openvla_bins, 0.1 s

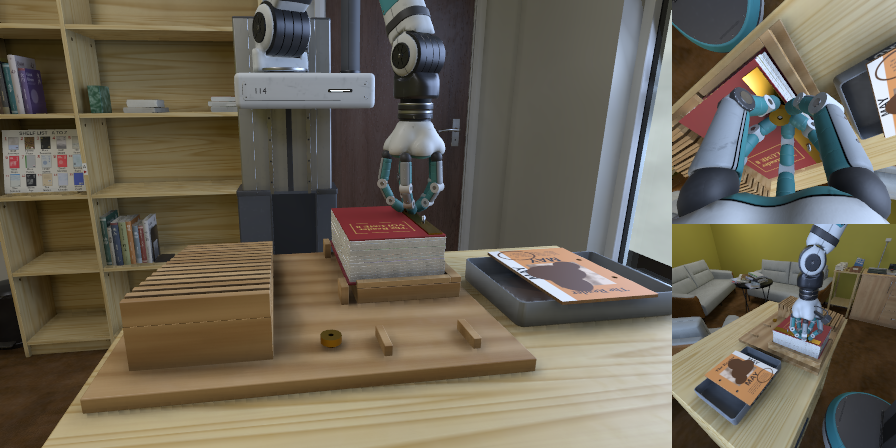R 137 -35 786, 1 96 27, 17 27 -95, 18, tips 0 -22 146, 15 -5 144, 10 9 143, -4 14 145, -20 -1 144. Base. Camera 303, -1 -96 -26

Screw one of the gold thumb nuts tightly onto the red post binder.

128 128 128 128 128 128 4 128 121 132 134 124 133 134 132 132 128 139 136 118 133 134 128 128 128
